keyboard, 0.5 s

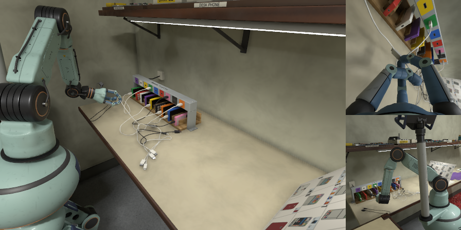R -310 459 1061, 84 41 35, 52 -45 -73, 11, tips 0 29 103, 6 -3 142, -5 -3 142. Base. Camera 536, 0 46 89, 100 -1 0

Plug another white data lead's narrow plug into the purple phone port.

> d45 f15 w17 i18 e26 l13 z6
